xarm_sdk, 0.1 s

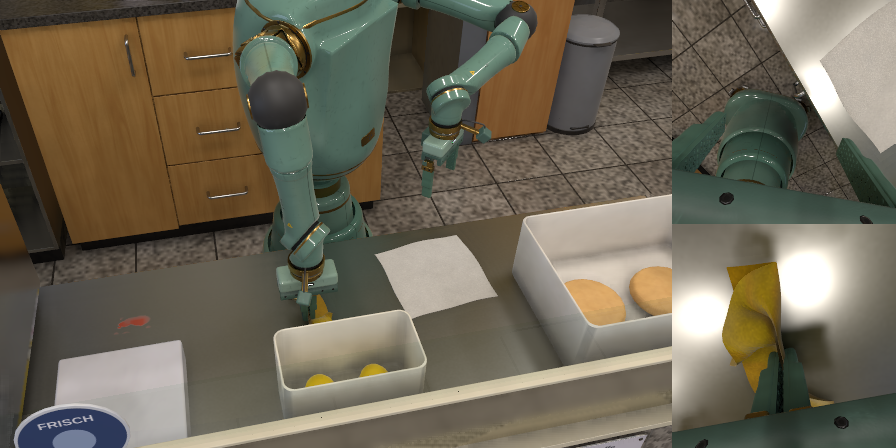R 280 -441 14, 0 0 -100, -71 -71 1, 2. L 351 -23 113, 0 -1 -100, 1 -100 1, 110. Camera 849 -1203 1082, -41 63 -66, 84 54 -1
right.set_servo_cartesian([280.5, -440.8, 13.7, 179.7, 0.0, -44.9])
right.set_gripper_position(19)
left.set_servo_cartesian([351.4, -23.5, 112.5, 179.6, 0.0, 0.4])
left.set_gripper_position(850)

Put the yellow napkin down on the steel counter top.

right.set_servo_cartesian([255.2, -438.1, 12.3, 179.9, 0.2, -44.9])
left.set_servo_cartesian([351.3, -23.9, 112.6, 179.6, 0.0, 0.4])
